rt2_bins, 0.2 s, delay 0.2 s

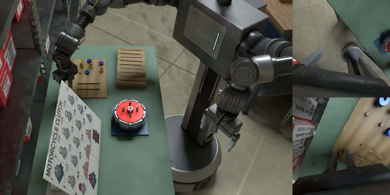R 654 -318 39, 0 0 -100, -98 -19 0, 24. L 448 390 293, 0 0 -100, 0 -100 0, 110. Camera 1080 665 1151, -47 -48 -74, -78 62 9

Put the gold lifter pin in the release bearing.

0 128 128 128 128 128 128 255 128 128 128 128 128 128 0
